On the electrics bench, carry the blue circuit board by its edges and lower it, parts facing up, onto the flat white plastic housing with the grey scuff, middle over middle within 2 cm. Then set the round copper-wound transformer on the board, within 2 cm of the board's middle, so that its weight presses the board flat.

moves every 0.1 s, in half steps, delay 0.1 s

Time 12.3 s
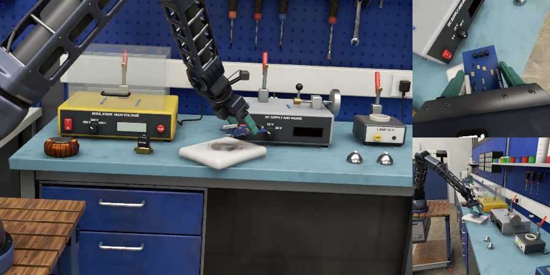C515 R529601653552575541561500421079e466481537

R416512484499474502500
R440518490500482500500
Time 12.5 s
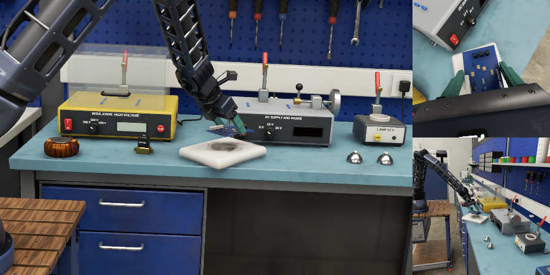C515 R520601652548575545569500427079e462477534

R467516493
hold
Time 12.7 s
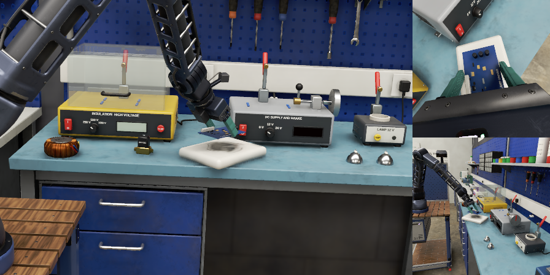C515 R516602651546575548572500430079e461476533

hold
hold
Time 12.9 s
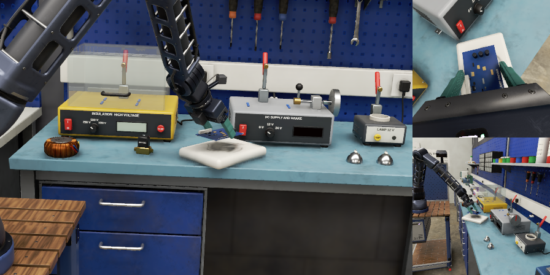C515 R514604651545575548573500431079e461476533

R504514505
R510528507
R515540510
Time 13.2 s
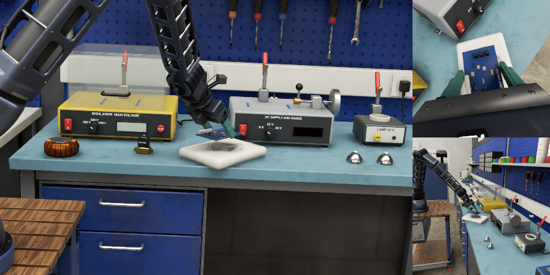C515 R515604651545575548573500431079e462476533

R517540511
R512536511
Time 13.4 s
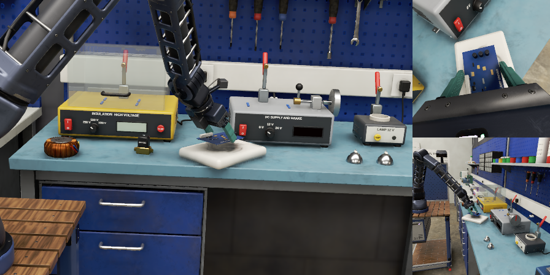C515 R516607652545575548573500431079e465479534

R507526508
R503514504
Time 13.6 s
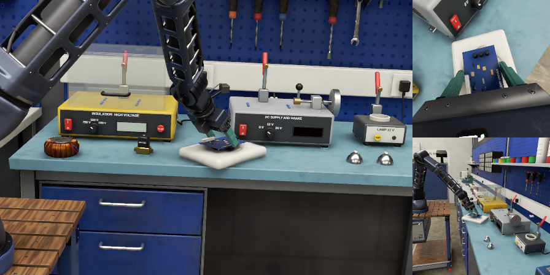C515 R517611653545575548573500431079e468481535

hold
hold
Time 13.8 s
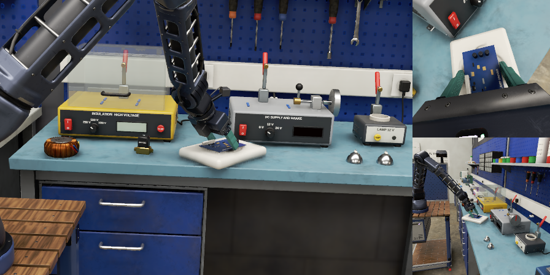C515 R517613653545575548573500431079e469483536

R500500500500498500513
hold
hold
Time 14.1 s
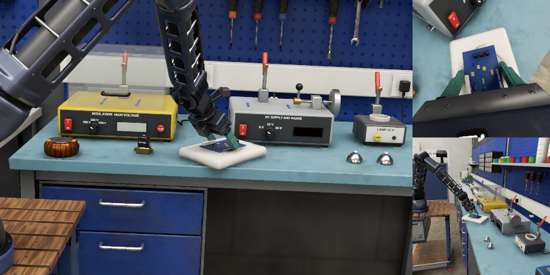C515 R517613653545575548573500431079e469483536

hold
hold
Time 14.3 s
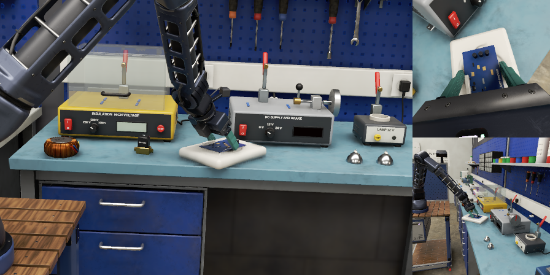C515 R517613653545575548573500432079e469483536

hold
hold
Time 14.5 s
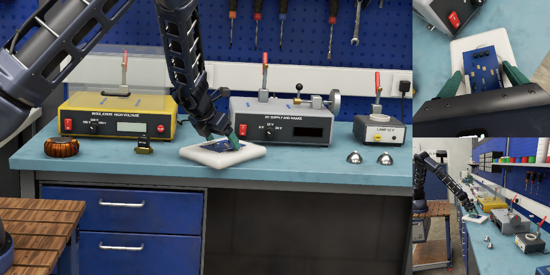C515 R517613653545575548573500432092e469483536

hold
R498482499500500500518
R492460498
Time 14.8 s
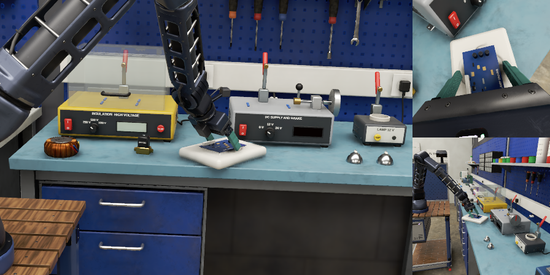C515 R517613653545575548573500432092e469483536

R471436495e447456485
R446430491
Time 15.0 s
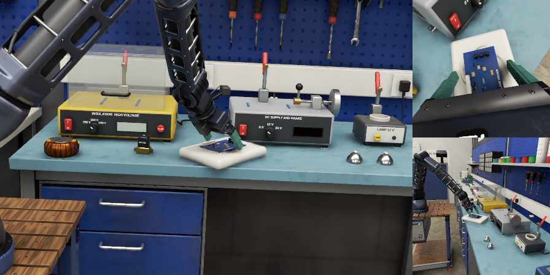C515 R517610653545575549573500432110e467481535

R415442488499498502500
R392460485
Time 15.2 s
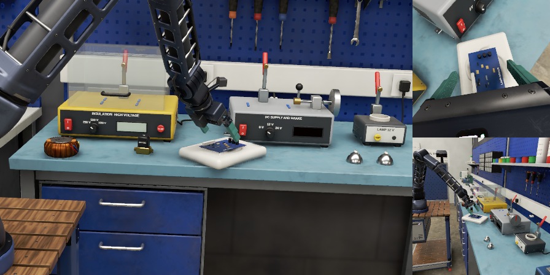C515 R513604652545575549573500432110e462476534

R378480481497496501500
R372492480497496501500
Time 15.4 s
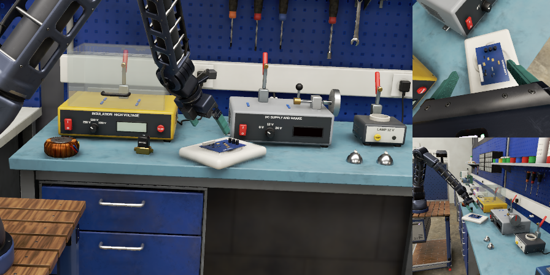C515 R505600651544575549574500433110e455472532

R368498478497494501500
R368500478499494502500
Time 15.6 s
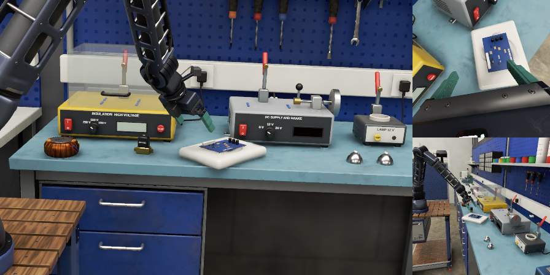C515 R494599650544576549575500433110e450468532

R370500479499494502500
R370502479
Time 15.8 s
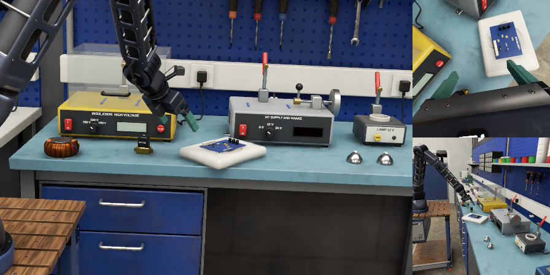C515 R482599648543576549576500435110e445465531

R370502479496496503500
R370500479496494503500e446478498
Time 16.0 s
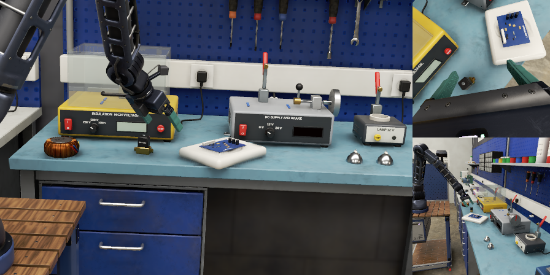C515 R471599646542576550577500436110e440463531

R370500479
R370500479499494502500
